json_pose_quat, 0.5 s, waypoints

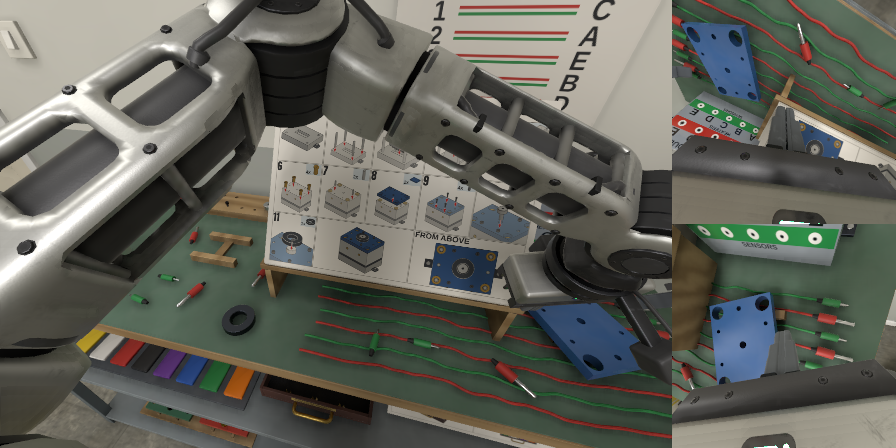R 584 -301 70, 36 39 -85, 61 -79 -10, 0. L 442 -107 140, 43 -2 -90, -35 92 -19, 0. Base. Head 24 36. Camera 120 36 444, 73 33 -59, 41 -91 0
{"right": {"position": [0.584, -0.301, 0.070], "rotation": [0.135, -0.915, -0.295, -0.241], "gripper": 0.000}, "left": {"position": [0.442, -0.107, 0.140], "rotation": [0.215, -0.194, 0.956, -0.055], "gripper": 0.000}, "base": [0.000, 0.000, 0.000], "head": [0.421, 0.636]}

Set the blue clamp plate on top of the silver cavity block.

{"left": {"position": [0.490, -0.168, 0.093], "rotation": [0.288, -0.224, 0.928, -0.075], "gripper": 0.005}}
